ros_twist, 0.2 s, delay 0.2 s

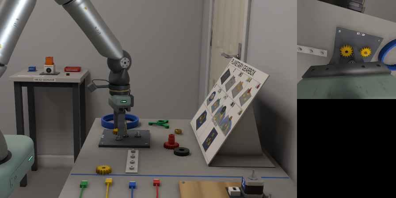R 407 208 46, 0 0 -100, -30 95 0, 40. Base. Camera 480 -973 422, 2 97 -22, 100 -1 2

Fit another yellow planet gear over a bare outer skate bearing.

twist: {linear: {x: 0.000, y: 0.000, z: -0.046}, angular: {x: 0.00, y: 0.00, z: 0.00}}
gripper: {position: 0.030}
cmd_vel: {linear: {x: 0.000, y: 0.000}, angular: {z: 0.00}}
